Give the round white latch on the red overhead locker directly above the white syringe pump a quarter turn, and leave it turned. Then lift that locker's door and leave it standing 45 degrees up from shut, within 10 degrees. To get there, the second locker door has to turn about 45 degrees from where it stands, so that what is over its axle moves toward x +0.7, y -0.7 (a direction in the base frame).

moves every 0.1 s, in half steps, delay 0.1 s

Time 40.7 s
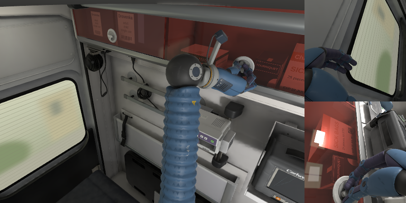C531 R569552385556495583569559458014t506526644i521546637m509563641r490556637e512648293 L297613382500600500511500401116t515527639i523389642m506389642r490388637e249621265

R518518514524502535500
R518520514522500534500
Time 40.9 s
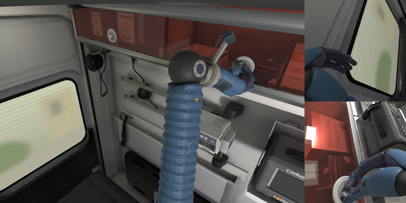C531 R570552385557494582561570463014t506526644i521546637m509563641r490556637e510646294 L297613382500600500511500401116t515527639i523389642m506389642r490388637e249621265

R515520515523500532500
R515518515520500529500t509532496i500497498m498490497
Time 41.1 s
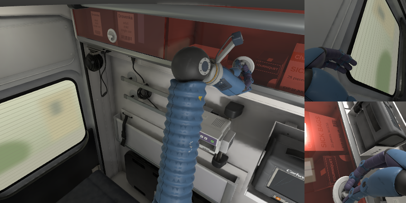C531 R570552385557493582553579469014t505525644i521545636m509562641r490556637e508644294 L297613382500600500511500401116t515527639i523389642m506389642r490388637e249621265

R510516511504502511500t503511500i500499499m499497499
R506510505488502488500t500500501i500501500m500501500e510512498
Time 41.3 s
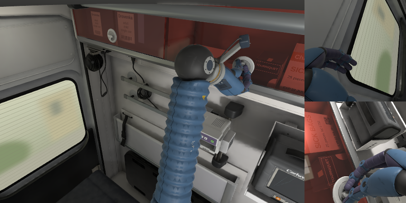C531 R570553385558492581547585475014t505524644i521544635m509562641r490556637e506643295 L297613382500600500511500401116t515527639i523389642m506389642r490388637e249621265

R502506501478500475500i500502501r500501500e520520496
R498502495477500472500t500502501i500502501m500503501r500502500
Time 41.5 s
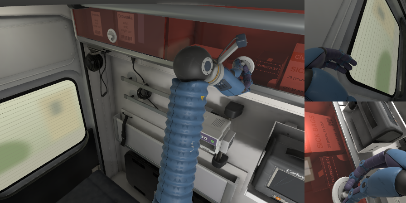C531 R570553385558493581553579469017t505521644i521545636m509560640r490556637e507643295 L297614383500600500511500401116t515527639i523389642m506389642r490388637e248621265

R494500493478498471500t500503500i500502501m500505502r500502500
R492500494480496471500t500502500i500504501m500508502r500504500
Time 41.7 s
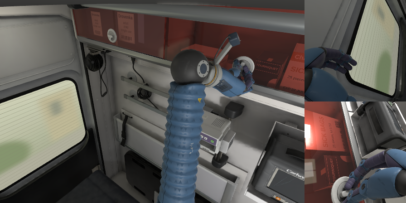C531 R570553385556494582561571464020t505519645i521547636m509561640r490557637e509645294 L297614383500600500511500401116t515527639i523389642m506389642r490388637e248621265

R492498494480494471500t503498500i500513503m500510502r500508500
R491498496481494469500t507497500i501519504m499510501r500510500
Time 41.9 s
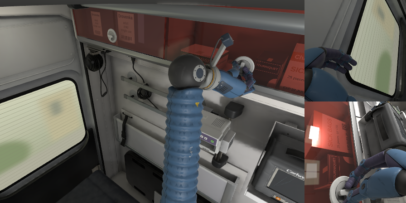C531 R569554385554494584568561460024t505519644i521550637m509566641r490560637e512648293 L297613383500600500511500401116t515527639i523389642m506389642r490388637e248621264

R491498496481494469500t508496500i502517504m498505501r500507500
R491496496482492472500i502507502m498499500
